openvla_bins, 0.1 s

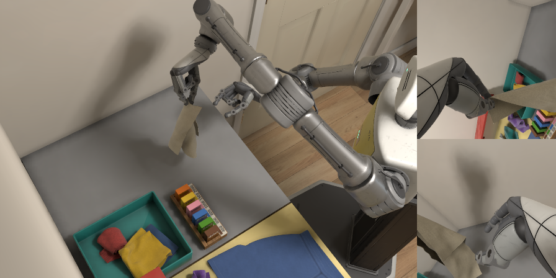R 46 -102 1615, -77 63 -8, -61 -69 38, 25, tips 14 22 134, 17 79 136, 7 47 80, -11 43 71. L -56 -111 1408, 12 96 25, 93 -20 30, 0, tips 18 -45 133, 18 -59 134, 7 -49 67, -11 -46 60. Base. Camera 1504, 6 -52 -85

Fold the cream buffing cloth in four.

128 128 128 128 128 128 61 128 128 128 128 128 128 128 128 128 128 128 128 128 128 128 128 128 128 0 128 128 128 128 128 128 128 128 128 128 128 128 128 128 128
